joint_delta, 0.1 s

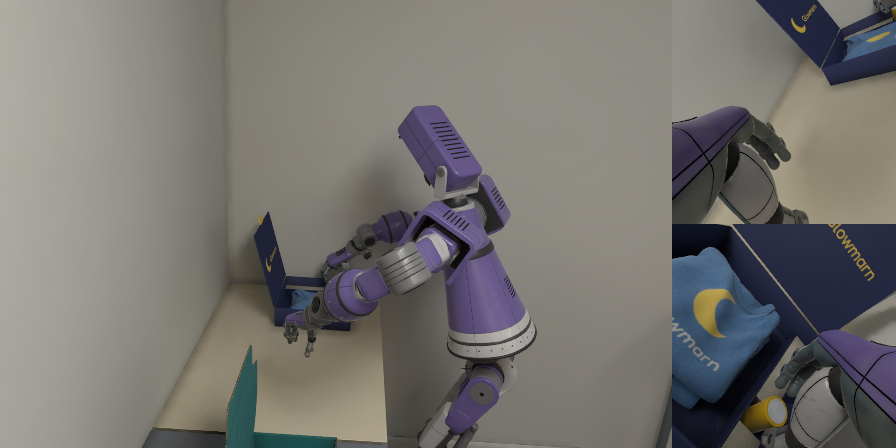R joints 72 57 -77 93 48 -39 15, 541 -264 80, 12 -17 -98, 86 51 2, 42, tips 15 18 124, 24 76 125, 7 76 126, -10 40 66. L joints 44 105 -64 126 56 -8 25, 350 352 166, 14 -6 -99, -90 41 -15, 54, tips 15 -12 124, 23 -81 125, 6 -81 125, -10 -41 66. Torso joints 496. Base. Camera -333 1593 1008, 41 -85 -32, -90 -44 4

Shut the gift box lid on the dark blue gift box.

R511509505518510482498501t500500500i500500500m500500500r500500500 L500500500500500500500501t500499500i500501500m500500500r500500499 B500500500
